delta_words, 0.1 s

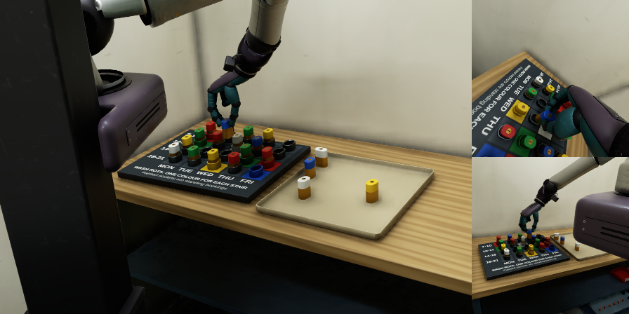R -68 505 1434, 0 100 0, -84 0 55, 15, tips 15 33 124, 23 62 125, 6 63 125, -10 43 56, -22 42 51. Camera 629, -3 39 92, 100 9 0

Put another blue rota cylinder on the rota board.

R left 10 down 14 away 11 ccw 1 close 15t502514496i500492498m500495498r500500500l501500500
